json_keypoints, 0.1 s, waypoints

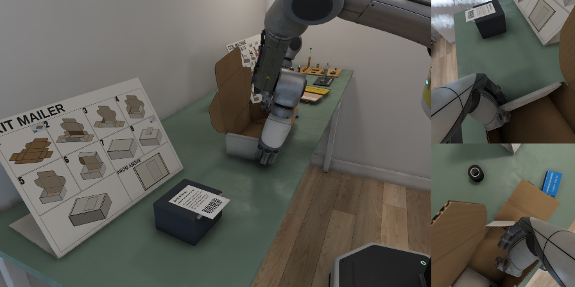R 601 -87 902, 19 83 -52, -4 -52 -85, 21, tips 16 33 133, 25 70 135, 7 72 135, -12 73 131. L 559 113 817, 22 -50 -84, -3 -86 51, 9, tips 17 -38 133, 25 -62 134, 6 -65 135, -11 -66 132. Base. Camera 405 978 1282, 30 -84 -45, -94 -33 0
{"right": {"points": [577.9, -186.6, 964.0, 601.6, -75.9, 919.2, 599.8, -97.5, 884.1], "thumb": [15.8, 33.4, 133.1], "index": [24.6, 69.9, 134.8], "middle": [6.6, 71.7, 134.5], "ring": [-11.5, 72.8, 131.0]}, "left": {"points": [533.0, 173.3, 917.6, 558.6, 100.7, 824.5, 559.6, 125.4, 809.9], "thumb": [16.6, -38.4, 133.0], "index": [24.7, -61.7, 134.2], "middle": [6.2, -64.9, 134.6], "ring": [-11.2, -66.5, 131.8]}, "base": [0.0, 0.0, 0.000]}

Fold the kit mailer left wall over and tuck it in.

{"right": {"points": [557.4, -150.4, 956.8, 603.6, -39.8, 932.6, 602.5, -58.8, 889.6], "thumb": [15.1, 28.6, 134.0], "index": [25.4, 71.8, 135.3], "middle": [5.8, 72.5, 135.1], "ring": [-11.6, 73.2, 131.1]}, "left": {"points": [533.4, 172.0, 916.6, 559.1, 103.1, 821.3, 559.6, 120.3, 811.1], "thumb": [14.4, -46.7, 130.2], "index": [24.2, -60.1, 133.8], "middle": [6.3, -59.2, 132.2], "ring": [-11.2, -64.8, 131.4]}, "base": [0.3, -0.8, 0.000]}
